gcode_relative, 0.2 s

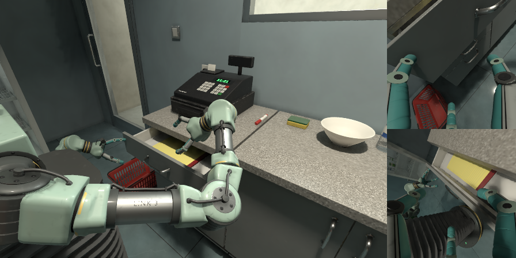R 546 -123 958, 1 74 -67, 0 -67 -74, 110, tips 0 -63 146, 55 32 147, -55 31 147. L 460 299 738, 77 -39 -51, -43 -90 3, 142, tips 0 82 147, 70 -40 147, -71 -41 147. Camera 68 -603 1372, 65 58 -48, 66 -75 -3

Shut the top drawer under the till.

T1 G91 G1 X0.0 Y0.0 Z0.0 A0.0 B0.0 C0.0 S110.4
T2 G91 G1 X46.5 Y-0.3 Z0.0 A-0.1 B-0.6 C0.0 S142.1
T2 M100 (index) 0.2 -1.2 -0.1
